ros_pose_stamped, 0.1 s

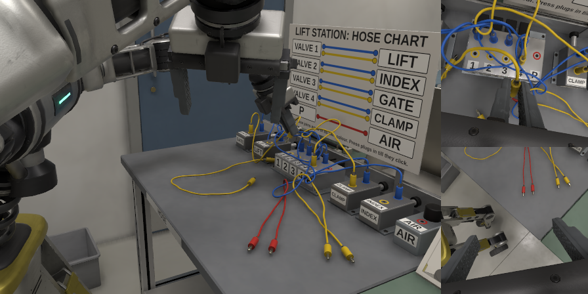R 358 -206 317, 10 51 -85, 96 -28 -5, 100. L 575 231 152, 49 12 -86, 28 -96 2, 12. Base. Camera 287 -673 431, 12 94 -33, 99 -12 0
right_pose: {position: {x: 0.3577, y: -0.2060, z: 0.3173}, orientation: {x: -0.774, y: -0.572, z: -0.201, w: 0.183}}
right_gripper: {position: 0.1000}
left_pose: {position: {x: 0.5746, y: 0.2306, z: 0.1515}, orientation: {x: -0.956, y: -0.137, z: -0.259, w: 0.025}}
left_gripper: {position: 0.0118}
base: {forward: 0.0000, left: 0.0000, turn_left: 0.000}

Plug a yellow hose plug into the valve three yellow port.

right_pose: {position: {x: 0.3579, y: -0.2058, z: 0.3175}, orientation: {x: -0.774, y: -0.572, z: -0.201, w: 0.183}}
left_pose: {position: {x: 0.5912, y: 0.2469, z: 0.1478}, orientation: {x: -0.911, y: -0.101, z: -0.397, w: 0.035}}
left_gripper: {position: 0.0003}
